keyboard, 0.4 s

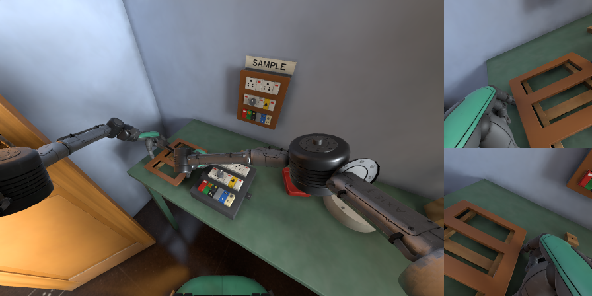R -119 509 410, -23 96 14, 50 -1 87, 61, tips 12 -5 125, 13 98 126, 6 44 74, -10 40 66, -22 39 59. L -295 514 509, 26 95 -14, -49 1 -87, 61, tips 12 5 124, 14 -99 125, 6 -44 74, -10 -40 66, -21 -39 60. Base. Head 0 38. Camera 539, 0 70 72, 100 0 0

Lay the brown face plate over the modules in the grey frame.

R> d5 r56 s3 x18 thumb 0 15 2 index 0 -15 2 middle 0 0 -3 ring 0 0 -3 little 1 1 -2 L> d5 r57 s3 x5 thumb -1 -6 1 index 0 4 1 middle 0 0 -1 ring 0 -1 -1 little 0 0 -1
